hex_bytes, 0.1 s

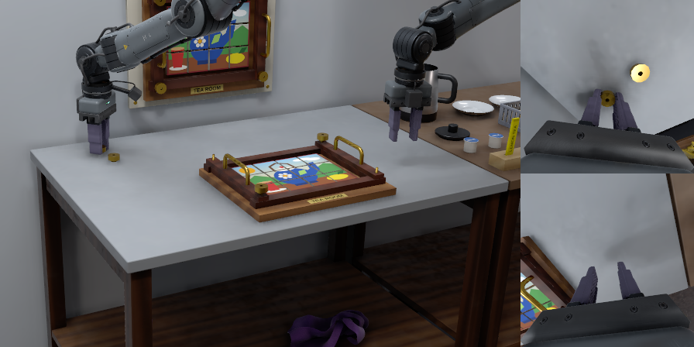R 348 634 1869, -1 100 0, 98 1 21, 38. L -348 692 1883, 0 100 0, -27 0 -96, 24. Base. Camera 707, 1 37 93, 100 -3 0

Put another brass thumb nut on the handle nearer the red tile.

8008008008008008009938008007F3800800800FF1800800800
